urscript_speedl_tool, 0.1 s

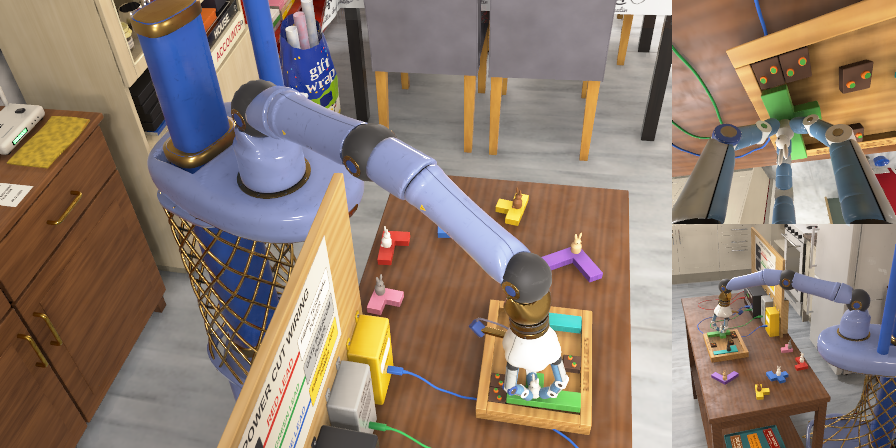R 212 1059 706, 10 99 -10, 87 -4 50, 13, tips 0 -14 145, 14 8 145, -12 7 145. Base. Camera 1122, -8 68 73, 99 11 0

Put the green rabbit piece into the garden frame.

speedl(in_tool([0.003, -0.001, 0.019, 0.00, 0.00, 0.00]), a=5)
rq_move(208)
set_thumb([0.000, 0.000, 0.000])
set_index([0.000, 0.000, 0.000])
set_middle([0.000, 0.000, 0.000])
set_base([0.000, 0.000, 0.00])
